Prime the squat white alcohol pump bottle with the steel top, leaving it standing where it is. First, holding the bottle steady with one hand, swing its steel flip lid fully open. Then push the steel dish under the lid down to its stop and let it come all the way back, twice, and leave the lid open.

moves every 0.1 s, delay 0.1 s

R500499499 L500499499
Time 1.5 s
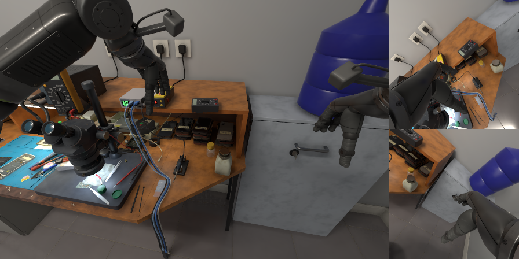C533 R574554325500600500520500598096t515488623i521606624m504606625r487607622l472604602e624541256 L476539354500600500480500402096t515512623i521394624m504394625r487393622l472396602e405527304

Lt507496501i500497499m500499500
Lt537473501i501491496m500491499r500496499
L499499499t557443487i503475486m500478495r498487495l497496497
Lt549419466i505470479m500462483r496472485l494491493
Lt509414453i504473478m500465480r496470480l490484486
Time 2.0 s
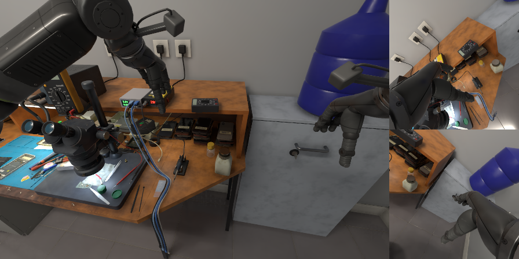C533 R574555325500600500519500598096t515488623i521606624m504606625r487607622l472604602e624541256 L476539354500600500480500402087t554486623i522384620m504383624r487388620l471395602e405527304

Lt485441465i503485485m500479484l491484485
Lt479471484i501495495m501492492r499491492l495493493
Lt488491497i501497497m501500499l498498497
Lt496504506i501506505m500529517r500512510l499502501
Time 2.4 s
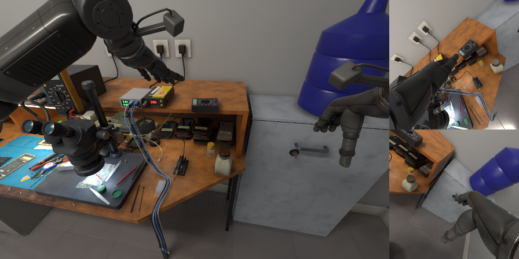C533 R574555325500600500520500598096t515488623i521606624m504606625r487607622l472604602e624541256 L476539354500600500480500402029t561400576i526361602m504350606r483357600l462381591e405527304

Lt491511513i502518514m500583513r503561521l502525513
Lt483517515i502525517m501605472r506598492l511566504
Lt474515511i502518511m501573442r506584449l516576470
Lt477508505i501508504r503540440l511548450
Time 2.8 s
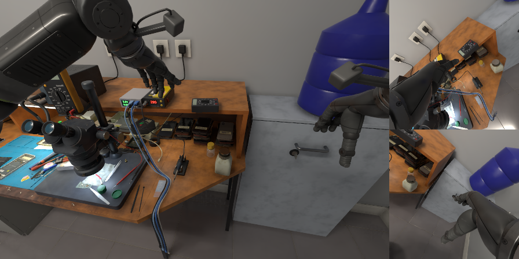C533 R574555325500600500520500598096t515488623i521606624m504606625r487607622l472604602e624541256 L476539354500600500480500402000t551415593i528381617m505451602r488443609l470434603e405527304

Li500504502l507513464
R499499499 Lt495506496i500505502m500500493
Lt502508498m500499495l501499495
R498501501501500501500 L501501499501499498500t501503499
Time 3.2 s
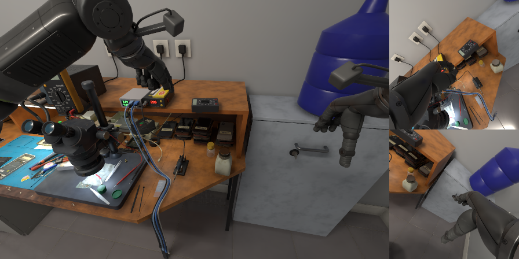C533 R574555325500600500520500598096t515488623i521606624m504606625r487607622l472604602e624541256 L476539354500600500480500402000t533418594i529389621m505461567r490463559l478464558e405527304

R497504503501500503500 L504505499501498496500t500503500m500499498
R495508506502500506500 L507511499501497493500t499502500
R494512510503500509500 L510515499502496490500
R491517514504500512500 L513521499503494486500
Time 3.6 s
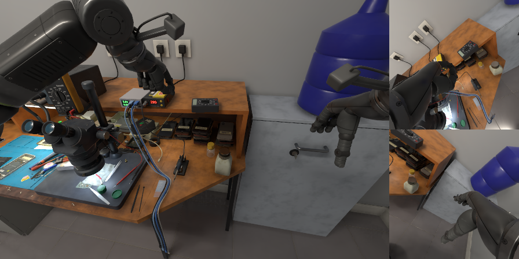C533 R573556326496600501520500598096t515488623i521606624m504606625r487607622l472604602e624542256 L477541354505600501483502402000t533422594i529390621m505460564r490463559l478463555e404529304

R489521517504499515500 L516525499504493483500
R488524519505499516500 L518529499504492481500
R488525519505500517500 L518530499504492481500
R488525519506500517500 L519531499504492481500
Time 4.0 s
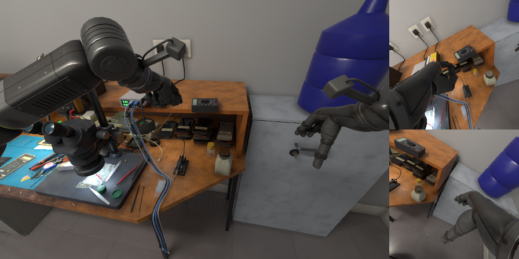C533 R568564333477597506519498598096t515488623i521606624m504606625r487607622l472604602e626550254 L484551354526596507493509401000t532422594i529390621m505460564r490463559l478463555e400537304

R488525520506500517500 L519531499504492481500e492525498
R488525520506500516500 L519531499504492480500e494525498
R487526520505500516500 L519531498504491480500
R487525519505499516500 L519531498504491481500
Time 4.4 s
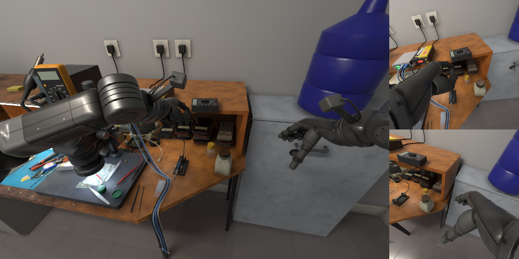C533 R562575342456589513519495598096t515488623i521606624m504606625r487607622l472604602e626559253 L493563354549586516507514401000t532422594i529390621m505460564r490463559l478463555e397547304

R487525519505499517500 L520531498504492481500
R488525519506500517500 L520531499504492480500
R488526520506500516500 L520531499504492480500
R487526520505500516500 L520531499504492481500
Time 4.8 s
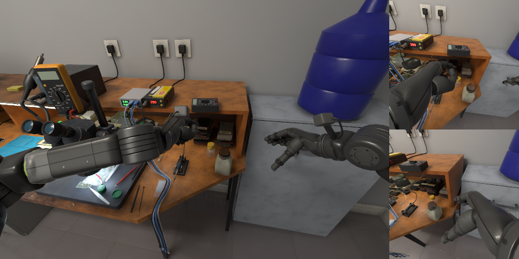C533 R556586351435573519520492598096t515488623i521606624m504606625r487607622l472604602e624572253 L503577355569567528525515404000t532422594i529390621m505460564r490463559l478463555e399565304

R487526520505500516500 L520531499504492481500e517542499
R486526520505500517500 L521532499504491480500e520545497
R486526520505500517500 L521531499505491480500e523547494
R487524518505500516500 L519529499504492482500e524549490
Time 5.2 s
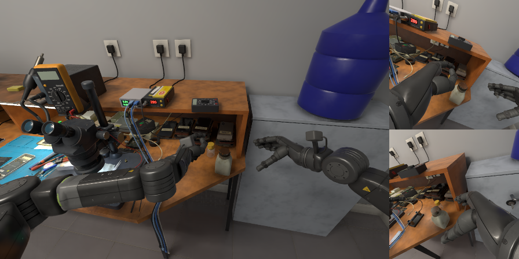C533 R551595359421558523521491597096t515488623i521606624m504606625r487607622l472604602e620580255 L510588355579548538537512408000t532422594i529390621m505460564r490463559l478463555e405578304

R489522516505500514500 L517526499504493484500e524549484
R490518514504500511500 L515522499503494486500e524547481
R492515512503500509500 L513518499503495488500e522542479
R493512509503500508500 L509514499502496491500e519534481
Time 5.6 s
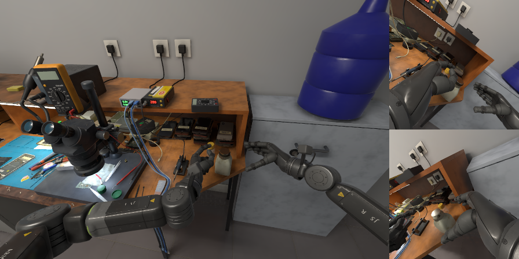C533 R546604367411538525523489597096t515488623i521606624m504606625r487607622l472604602e610593258 L519599355584525549549506413000t532422594i529390621m505460564r490463559l478463555e416601296

R495509506502500506500 L506510499502497493500e514524484
R496504503 L504506499501498496500e510514490
R498501501 L502502499501499498500
hold
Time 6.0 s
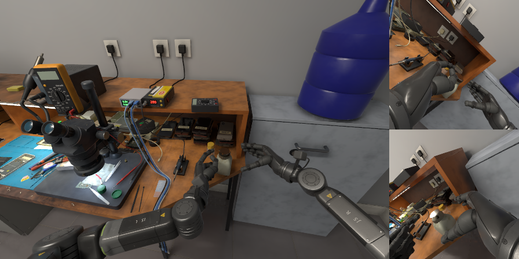C533 R544607369409531526523489597096t515488623i521606624m504606625r487607622l472604602e605598259 L521603355584518552552503415000t532422594i529390621m505460564r490463559l478463555e419608292

hold
hold
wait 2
R499497498 L498498499
hold
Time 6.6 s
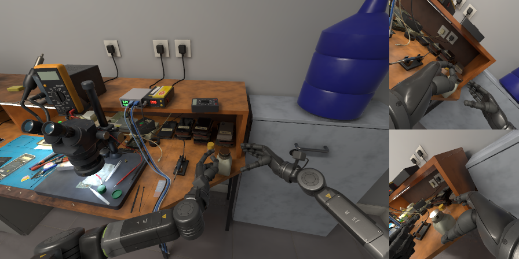C533 R544607370409531526523489597096t515488623i521606624m504606625r487607622l472604602e605598259 L521603355584517552552504415000t532422594i529390621m505460564r490463559l478463555e420608291

hold
hold
R485503503t500503501i500497501m500497500r500497500l500498501
R471508507500501501500t500505501i500495501m500495500r500495500l500497502 L500499500e503505496
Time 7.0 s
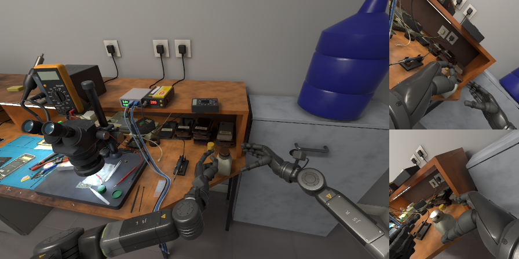C533 R544607369409532526524489597096t515488623i521606624m504606625r487607622l472604602e605598259 L521603355584517552552504415000t532422594i529390621m505460564r490463559l478463555e420608291

R460512509m500495500r500495500 Le504508494
R463512508501501500500t500505500i500494500m500495500r500495500
R469509506t500506500i500495500m500495500r500495500l500497502 L500499500e504507494
R477506504t500506500i500495500m500495500r500495500l500496502 Le505508493
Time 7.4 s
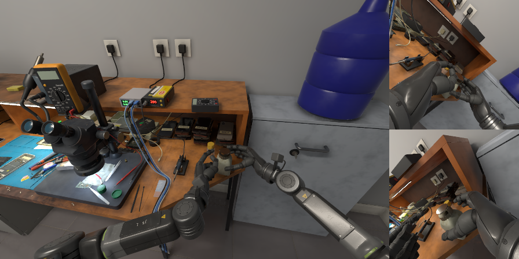C533 R528612373409531527524488596087t515496624i521597625m504599625r488599622l472601604e597600265 L521602355584517552552504415000t532422594i529390621m505460564r490463559l478463555e421610289

R486503503t500506500i500495500m500495500r500495500 L501501500
R493502501t500506500i500495500m500495500r500495500l500498501 Le504506494
R497499500t500506500i500495500m500495500r500495500l500498501 L501501501
Rt500506500i500495500m500495500r500495500l501498501 L501501501
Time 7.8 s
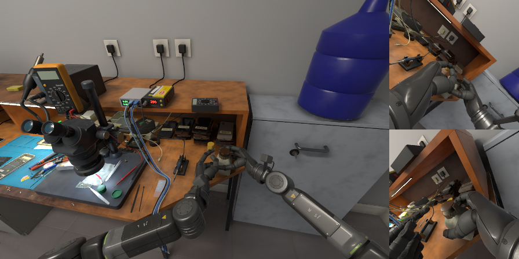C533 R524614374409531527524488596075t515503624i521591625m504593625r488593622l472597606e595600267 L521603356584517552552504415000t532422594i529390621m505460564r490463559l478463555e422613287

Rt500506500i500495500m500495500r500495500l501497501 L501500501
Rt500505500i500495500m500495500r500495500l500496502 L501501501
Rt500505500i500495500m500495500r500495500 L501501501
Rt500505500i500495500m500495500r500495500l500495502 L501501502e504505496
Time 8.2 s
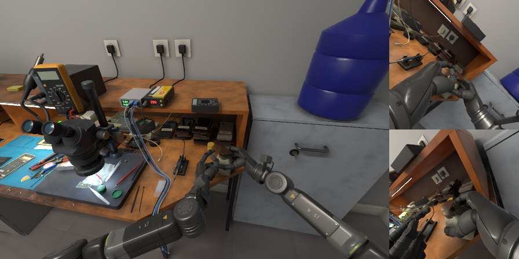C533 R524614374409531527525488596060t515510624i521584625m504586625r488586622l472593608e595600267 L522604357584517552552504415000t532422594i529390621m505460564r490463559l478463555e423613287

Ri500495500m500495500r500495500l500492501 L501501502e506507493
Rt500499500i500495500m499500500r500495500 L501502502e506507493
Ri500495500r500495500l500496500 L501502502e504504496
Ri500495500m500501500r499500500l500495500 L502502502
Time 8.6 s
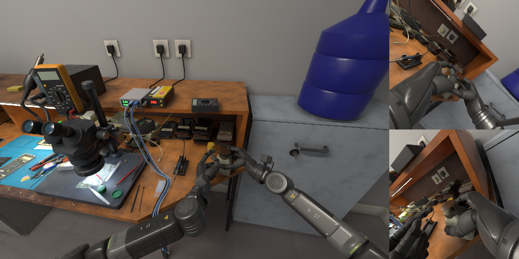C533 R524614374409531527525488596057t515510624i521579625m504584625r488581622l472585609e595600267 L522605358584517552552504415000t532422594i529390621m505460564r490463559l478463555e424615285

Ri500495500r500501500l500495500 L502502502500501500500
Rt500508500i500498500m501498500r500499500l500494500 L501502502
Rt501523497i500491498m500494499r500497500l500497500 L501502502
Rt502535493i499484496m500491498r500496499 L501502502
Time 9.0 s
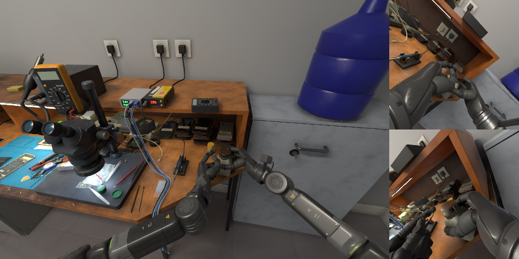C533 R524614374409531527525488596053t516512624i521576625m504583625r487581622l472578609e595600267 L523607359584517551551504414000t532422594i529390621m505460564r490463559l478463555e425616284

Rt502536492i499482496m500491499r500495499 L501501502
R500500499t502536491i499480495m500488498r501494499l501498500 L500501501
R500502499i499479495 L500500500
R500506499t501536490 L500500500
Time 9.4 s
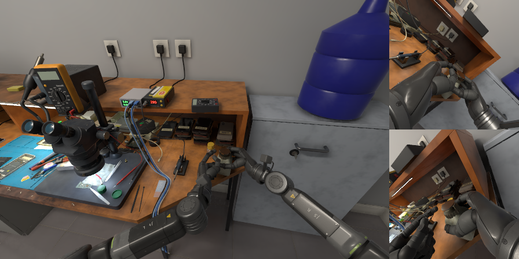C533 R524614374409531527525488596051t517514624i521575625m504583625r487580621l472578609e595600267 L524607360584517551552504414000t532422594i529390621m505460564r490463559l478463555e426616284

R500510499m501488498l500498500
R500515499
R500518499
R501521499
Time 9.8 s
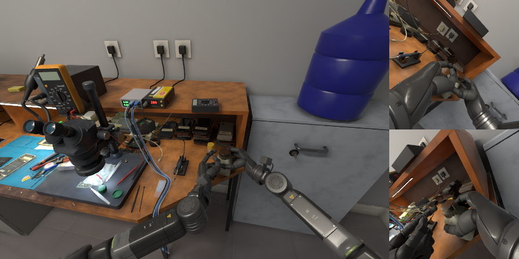C533 R524615376409529528525486596051t519514624i522575625m505582625r488580621l473577609e592604267 L524608361584517551552504414000t532422594i529390621m505460564r490463559l478463555e426616285

R500521499
Rt498537490i498480495m499489498r500496500l500498500
hold
R500519499
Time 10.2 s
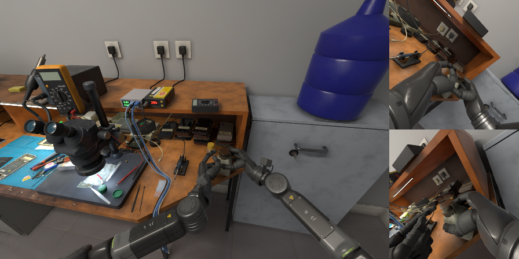C533 R525615376408529528525485596050t522514624i525576625m505582625r488580621l473576609e590605267 L524608361584517551551504414000t532422594i529390621m505460564r490463559l478463555e426616286

hold
hold
R500518499
L501501503
hold
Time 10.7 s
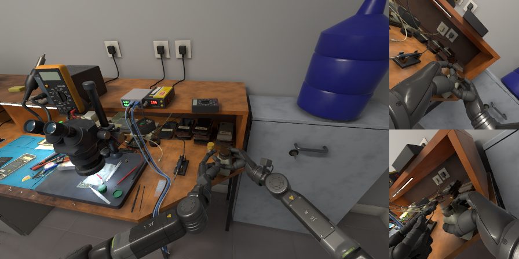C533 R525615376408529528525485596050t522514624i525576625m504582625r488580621l473576609e591605267 L524607361584517551551504414000t532422594i529390621m505460564r490463559l478463555e426616286

hold
hold
L505503507500501500500
L509506511e511502501
L512505509e515505498
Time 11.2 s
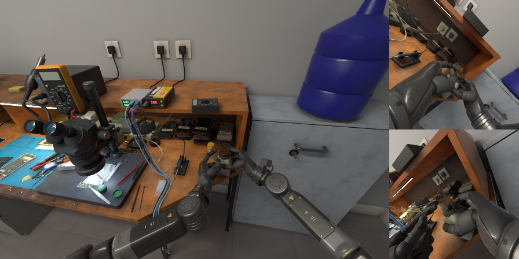C533 R525615376408529528525485596050t522514624i525576625m504582625r488580621l473576609e591605267 L525608362585517551551504414000t532422594i529390621m505460564r490463559l478463555e429617286

L512503503e515507495
L510501499e512506496
L507500499e507503498
L505498499
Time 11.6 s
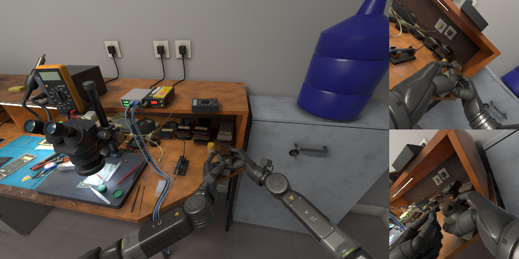C533 R525615375408529528525485596050t522514624i525576625m504582625r488580621l473576609e591605267 L529609363584517551551504414000t532422594i528387620m505460564r490463559l478463555e433619284

L504495500
L503492500i501505502
L503490501
L502489500i503506503
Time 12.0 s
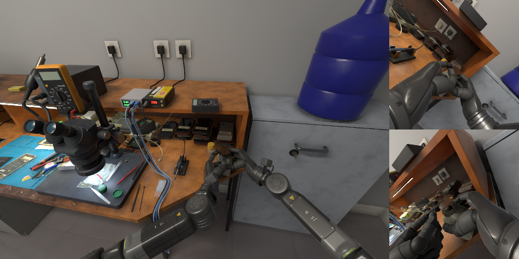C533 R525615375408529528525485596050t523514624i525576625m504582625r488580621l473576609e591605266 L530609363584517551552503414000t532422594i526386620m505460564r490463559l478463555e434619285

L502488500i503507503
L502489500i504507503
L500492502i501500500
L500492502i500497499
